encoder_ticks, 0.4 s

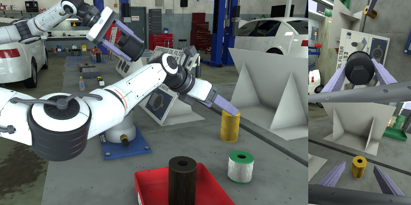R joints 67 30 -57 69 -146 52 36, 790 -243 122, 84 3 -55, 4 -100 0, 92. L joints 96 33 -75 95 -122 73 161, 659 103 278, 76 -17 -62, -64 -22 -73, 75. Torso joints 347. Camera 265 -755 361, 47 83 -30, 87 -49 -1
2813,2393,1398,2828,384,2635,2455,92,3143,2428,1192,3132,658,2883,3884,75,347

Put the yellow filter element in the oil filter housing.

2842,2267,1385,2546,420,2488,2353,92,3144,2428,1192,3132,658,2884,3884,66,347
